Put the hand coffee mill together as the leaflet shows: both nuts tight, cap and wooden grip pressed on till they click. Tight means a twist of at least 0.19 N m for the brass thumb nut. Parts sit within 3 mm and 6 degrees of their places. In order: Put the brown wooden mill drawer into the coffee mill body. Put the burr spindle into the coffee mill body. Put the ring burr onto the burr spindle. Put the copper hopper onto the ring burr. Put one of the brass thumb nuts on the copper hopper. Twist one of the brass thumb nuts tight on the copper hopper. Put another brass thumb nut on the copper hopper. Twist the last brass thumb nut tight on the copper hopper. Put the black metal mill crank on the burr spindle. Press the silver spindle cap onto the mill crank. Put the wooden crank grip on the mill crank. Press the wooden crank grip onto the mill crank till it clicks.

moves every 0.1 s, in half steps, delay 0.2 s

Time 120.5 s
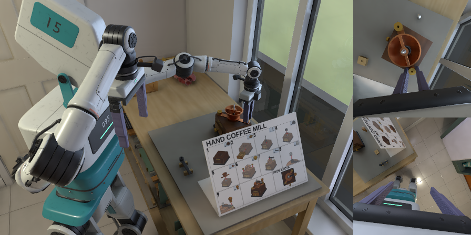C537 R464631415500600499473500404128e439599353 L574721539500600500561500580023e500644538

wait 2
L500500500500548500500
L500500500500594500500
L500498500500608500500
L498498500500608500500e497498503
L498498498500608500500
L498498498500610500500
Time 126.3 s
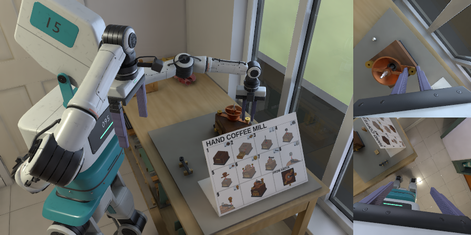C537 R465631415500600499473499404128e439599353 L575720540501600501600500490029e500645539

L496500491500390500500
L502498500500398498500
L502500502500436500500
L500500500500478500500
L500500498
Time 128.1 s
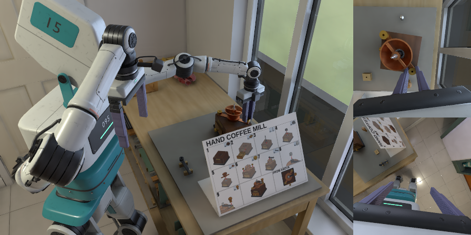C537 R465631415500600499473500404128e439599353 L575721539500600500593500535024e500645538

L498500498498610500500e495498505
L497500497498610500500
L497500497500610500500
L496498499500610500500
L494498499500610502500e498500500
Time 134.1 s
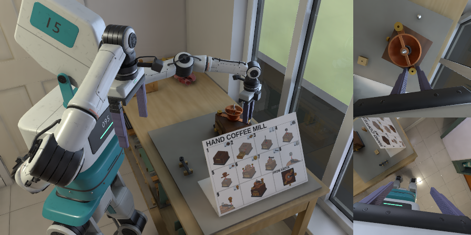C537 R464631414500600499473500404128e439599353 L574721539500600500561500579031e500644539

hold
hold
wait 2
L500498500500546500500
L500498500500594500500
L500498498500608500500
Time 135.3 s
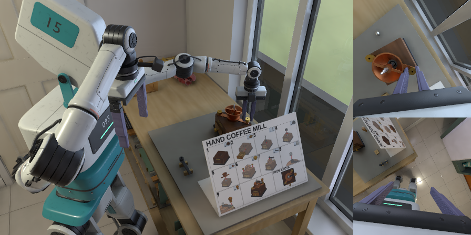C537 R465631415500600499473499404128e439599353 L575721539500600500599500484024e500645539

L496498499500610500500
L498498502500610500500
L498498502500608500500
L498498502500608500500e500496498
L498498502500610500500
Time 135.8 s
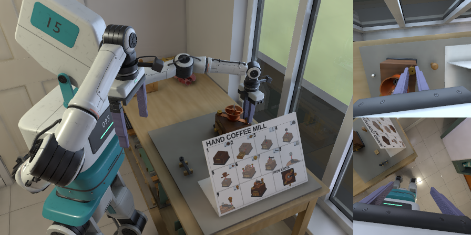C537 R465631415500600499473499404128e439599353 L575721539500600500535500406023e500645540

L498498502502610500500
L498498502502608500500
L498498502500608500500
L498498502500610500500
L497498503500610498500e499496506
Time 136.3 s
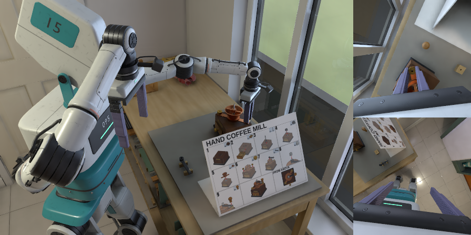C537 R465631415500600499473500404128e439599353 L575721539500600500429500429023e500646539

L497498503500610498500
L497498503502608498500
L498498502502608500500
L498498502500610500500
L497498503500610500500e500496500
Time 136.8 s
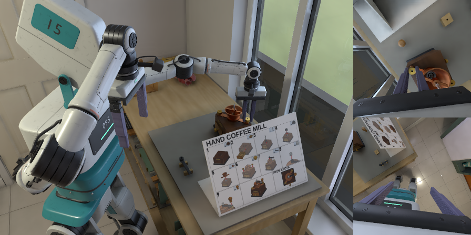C537 R465631415500600499473499404128e439599354 L575721539500600500401500515023e499647540

L497498503500608500500
L498498502500608498500
L498498502500602498514
L498498502500564500508
hold
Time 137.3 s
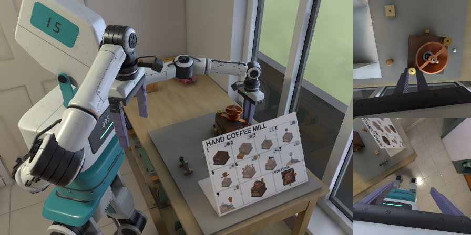C537 R465631415500600499473500404128e439599353 L575721539500600500463500593023e499647540

hold
L500498500500500500500
hold
L502500500500492500500
L500500500500454500500
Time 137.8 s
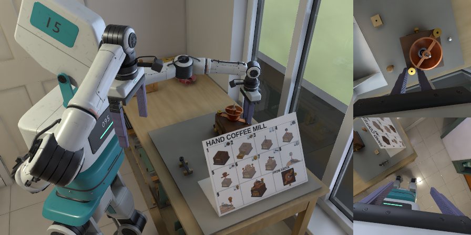C537 R464631415500600499473500404128e439599353 L574721539500600500481500598031e499647540

L500500500500412500500e498492500
L500500500500394500500
L497500497500390502500
L491500494500390502500
L495500497500390500500
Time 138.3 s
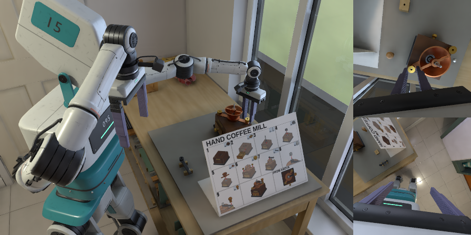C537 R465631415500600499473499404128e439599353 L576721540501600500425500566030e500646540

L500500500500390500500e500494498
L497502497498390502500
L493502492498390502500
L495502485498388502500
L499500496502388500500e500492500
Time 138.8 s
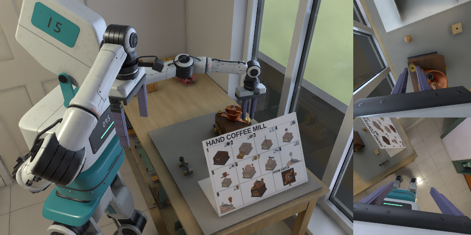C537 R465631415500600499473499404128e439599353 L575720541500600500405500469029e499646540

L502500502502388500500
L502500502500390500500
L500500500500390500500
L500500500500390500500
L500500498500390500500e501494496
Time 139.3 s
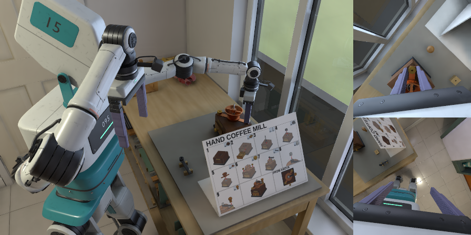C537 R464631415500600499473500404128e439599353 L574721539500600500490500400031e500646540

L500500500500390500500
L500498500498390500500
L496500499498390502500
L493500494500392502500
L493500492500392502500e498492498
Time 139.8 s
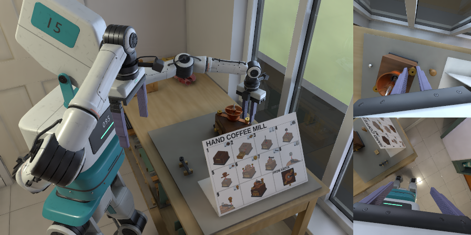C537 R465631415500600499473499404128e439599353 L576721540501600500575499434030e500645539

L500500500500390500500
L497502497500390502500
L493500492498390502500
L495500485498388500500
L501500496502396498500e495488505
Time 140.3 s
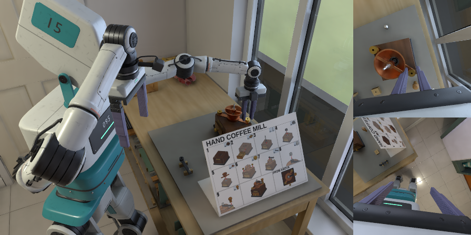C537 R465631415500600499473499404128e439599354 L574721540499600499592501540031e500645538

L502500502500436498500
L502500500500476500500
hold
L500500498500500500485
hold
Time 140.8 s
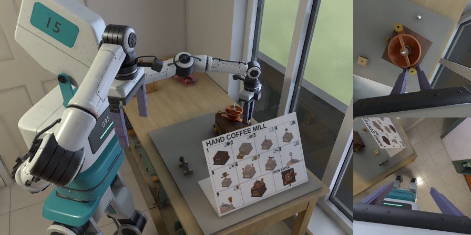C537 R464631415500600499473500404128e439599353 L574720539499600500561500580031e500644538

hold
hold
hold
hold
hold
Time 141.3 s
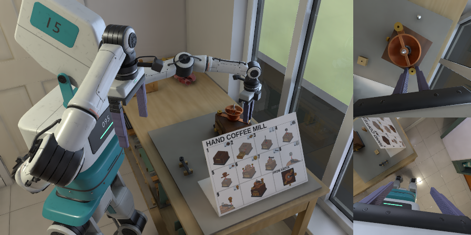C537 R464631415500600499473500404128e439599353 L574721539500600500561500579024e500644538

hold
L500500500500544500500
L500500500500588500500
L500500500500602500500
L500500498498602500500
L498500498498602500500
L498500498500602500500e498498502
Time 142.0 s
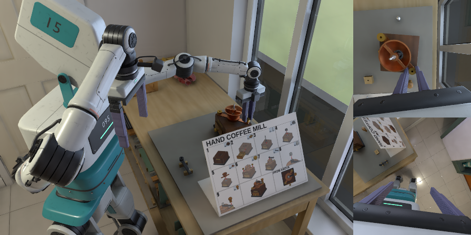C537 R465631415500600499473500404128e439599353 L575721539500600501592500538024e500645539

L498500498500602500500
L496500499500602500500
L496500499500602500500
L496498499500602500500e500498502
L498498502500602500500
